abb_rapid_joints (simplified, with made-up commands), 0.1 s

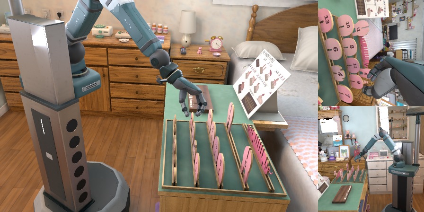R joints 87 28 107 -6 -53, 72 -629 218, -46 -41 -79, 67 -74 0, 25, tips 15 27 124, 21 66 125, 4 67 125. Torso joints 591. Base. Camera -701 -965 706, 74 46 -49, 55 -84 3
MoveAbsJ [87.3,28.0,107.2,-6.0,-52.6], v10, fine, tool0;
g_MoveTo 24.9;
Set_thumb [14.9,26.7,124.4];
Set_index [21.1,66.2,125.0];
Set_middle [4.1,67.0,125.0];
Set_torso [591.3];
Set_base [0.0,0.0,0.0];

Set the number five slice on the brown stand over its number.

MoveAbsJ [87.3,28.1,107.0,-6.0,-52.6], v80, fine, tool0;
g_MoveTo 25.0;
Set_thumb [14.6,27.2,123.7];
Set_index [21.1,66.3,125.0];
Set_middle [4.2,67.1,125.0];
Set_base [57.3,-1.9,-3.8];
